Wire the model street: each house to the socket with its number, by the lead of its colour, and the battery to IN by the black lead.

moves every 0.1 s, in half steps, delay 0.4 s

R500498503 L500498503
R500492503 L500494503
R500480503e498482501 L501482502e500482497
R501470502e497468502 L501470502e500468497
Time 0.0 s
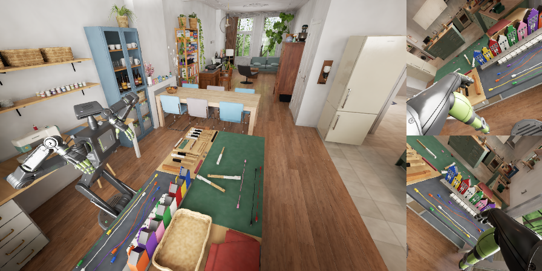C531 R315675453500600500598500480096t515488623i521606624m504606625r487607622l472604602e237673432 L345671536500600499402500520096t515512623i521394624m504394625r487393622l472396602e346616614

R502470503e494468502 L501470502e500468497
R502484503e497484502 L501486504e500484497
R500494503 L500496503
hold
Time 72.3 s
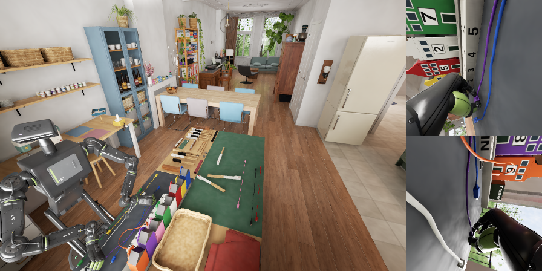C531 R348769354475561425595499468000t515537624i515560626m506543572r490541565l479539558e279709357 L401768469519561577403501524001t515464624i515440626m507456574r490459565l478461559e359709509

Rt502517493i504478491m500500497r499500497l500500498 Lt502481492i504524489m500500497r500500497l500500498
Rt502516494i503479492m500500497l500500498 Lt502483493i504522491m500500497l500500498
Rt503515495i501480492m500500497r500501497l500501498 Lt502484494i504521492m500500497r500499497l500499498
Rm500500497l500501498 Lt502485494i503520492m500500497l500499498
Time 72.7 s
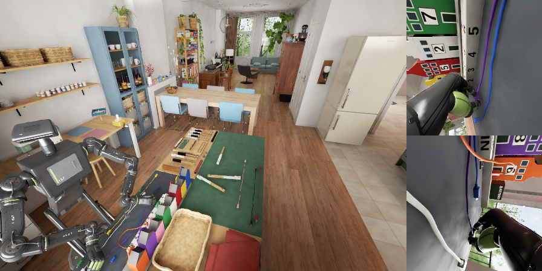C531 R348769354475561425595499468000t515537624i516559626m507543569r491540561l480539555e279709357 L401768469519561577403501524000t515462624i516441626m507456570r490459561l479460555e359709509

Rt503514495i503481493m500501498 Lt502485495m500500497r500499498l500499498
Rt503514495i503482493r500501499l500501499 Li503519493r500499498
R495496504t503513496i503483494m500501499 L496498501
R494486502r500501499l500501499 L494486502
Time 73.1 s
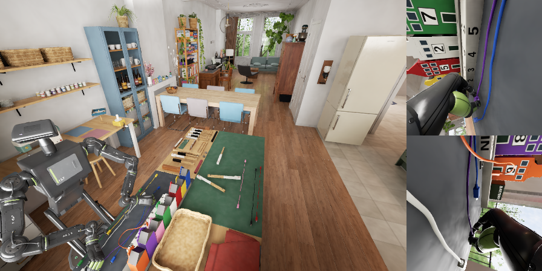C531 R347769354475561425595499468000t514537624i516559626m507544565r490541558l479540553e279709357 L401768469519561577403501524000t515463624i516441626m507456566r490459558l479459553e359709509

R492468503t502512496i503484494r500501499 L488468504
R489452506t501509498i501490497 L482452506t502490497i502512496m500499499r499499499l500499500
R483450508t501505499i501494498l500500501 L469450512t501495499i501508498r499499500
R480458511m500500502r500500501 L454460516i501507498m500500501l500500501e511480517
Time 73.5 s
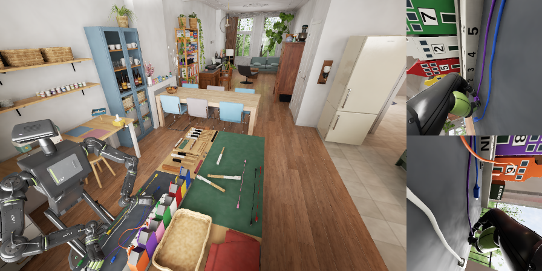C531 R347769354475562425595500468001t515536624i516559626m507545563r490542557l478541551e279709357 L401768469519561577403500524000t515464624i516441626m507456564r490458556l478459551e359709509

R477466510t501505498i501495498r500500502l501499502 L446468515500500500500t501493498i501508498r500500501l501501501e524446501
R480474513502504496500m500499503r500499503l501499502 L435474521497500500500e533412487
R482480516507506492500t501506498m500499503l501499502 L424480527493496501500e529404482
R493484523512510486500t501509497i501491497m500500501 L434484527484494502500e519428498
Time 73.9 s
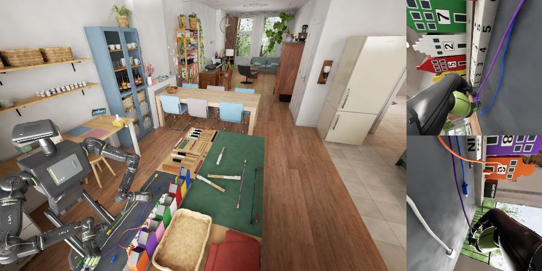C531 R345760355475562426595500468002t515535625i516558626m507545563r490542556l478542551e277706354 L396759470519562576403500524002t515465624i516441626m507455563r490457556l478458551e361707513

R511484530517518476500t502513496i502488496m500501499r499501499l500501499 L452486517472492504500t501494498i501507497r500500501e511454517
R529482536522524467500i502487496m500501498r499501498 L475486510462492504500t501495499i501506498m500500501l500500501e507464535
R543480538526526462500m500500497r500501498l500501498 L492486503455490505500m500500502r500500501e504474553
R548480538527528460500t501512496m500500498r500501498 L502486499452490507500t501491497i501508497r500500501e498488568
